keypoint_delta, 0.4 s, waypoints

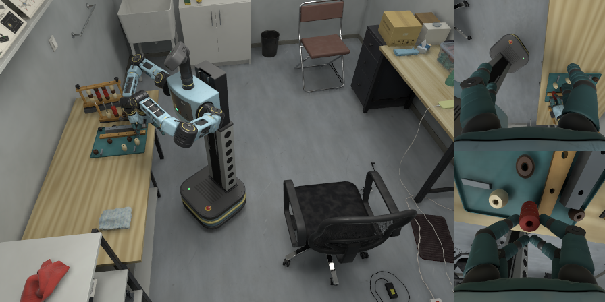R -655 1395 1515, 8 100 2, -28 0 96, 25, tips 18 -20 131, 19 21 131, -19 8 127, -19 -7 127. L -465 1136 1202, 0 100 0, -100 0 -8, 112, tips 19 66 131, 19 -66 131, -19 -66 131, -19 66 131. Base. Camera 2262, -4 74 68, 100 5 0

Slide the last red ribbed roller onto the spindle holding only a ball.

R421410615494499510509499484t500508498i500487496m500499500r500501500 L500500500 B500500500
